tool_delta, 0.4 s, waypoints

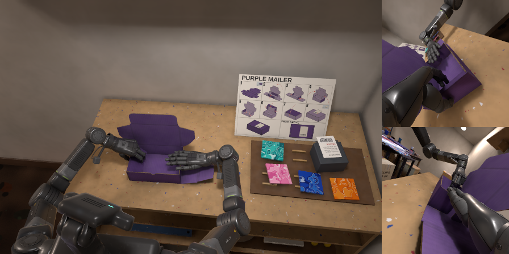R -80 1235 746, -48 88 -3, -87 -47 15, 28, tips 48 106 74, 27 144 97, 4 153 102, -18 145 97, -40 124 84. L -309 1192 792, 15 98 12, -98 14 13, 36, tips 16 -22 124, 24 -74 125, 6 -73 125, -10 -41 63, -21 -40 57. Base. Camera 1241, -4 77 63, 100 5 0

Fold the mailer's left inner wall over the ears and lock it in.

R502493510503503502502t502498502i500500500m500500500r500500500l500496505 L499504505488500502485t500490498i499506499m500506499r500500499l500500500 B500500500
